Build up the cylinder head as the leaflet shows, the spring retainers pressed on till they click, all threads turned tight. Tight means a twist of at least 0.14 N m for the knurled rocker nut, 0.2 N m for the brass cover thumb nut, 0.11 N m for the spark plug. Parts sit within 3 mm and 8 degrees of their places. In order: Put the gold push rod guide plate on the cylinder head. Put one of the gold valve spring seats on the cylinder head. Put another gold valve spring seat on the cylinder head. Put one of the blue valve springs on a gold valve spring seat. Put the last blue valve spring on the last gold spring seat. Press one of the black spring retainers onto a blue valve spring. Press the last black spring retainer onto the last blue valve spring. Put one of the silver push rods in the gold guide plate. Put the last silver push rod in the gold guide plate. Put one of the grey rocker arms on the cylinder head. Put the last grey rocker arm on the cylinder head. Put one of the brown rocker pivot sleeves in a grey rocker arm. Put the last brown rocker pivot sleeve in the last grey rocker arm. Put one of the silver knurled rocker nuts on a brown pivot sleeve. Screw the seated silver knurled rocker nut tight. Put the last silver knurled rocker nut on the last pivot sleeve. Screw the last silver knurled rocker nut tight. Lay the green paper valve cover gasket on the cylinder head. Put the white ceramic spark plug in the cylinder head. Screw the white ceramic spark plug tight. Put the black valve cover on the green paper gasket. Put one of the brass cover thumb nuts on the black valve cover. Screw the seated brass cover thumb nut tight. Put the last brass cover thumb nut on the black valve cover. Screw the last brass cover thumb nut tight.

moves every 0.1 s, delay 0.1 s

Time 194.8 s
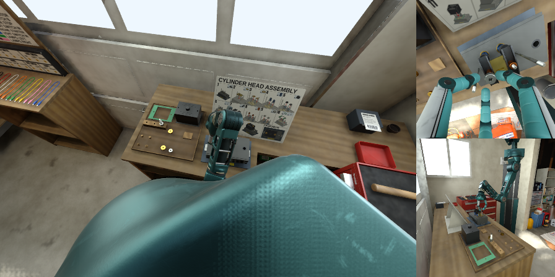C562 R514663336500600500544500410030t500479652i523513654m481511652e504644271 E461561

R525500518i497498499
R513501531t500509498i499500500
R488501527t500509497
R472500508t500502499
R472499484m510494498
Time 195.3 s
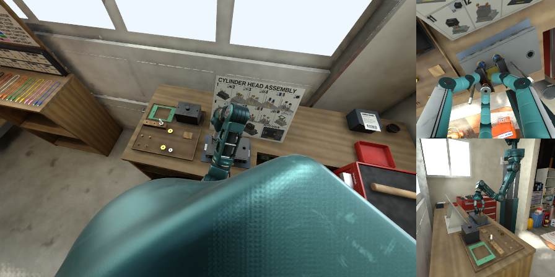C562 R518663343499600499544499410033t500479652i518511652m473516654e506642277 E461561

R491500470t500498501
R516501471m502499500
R529500492i492495497
R526500519i497499499m499501500
R513501532t500509497
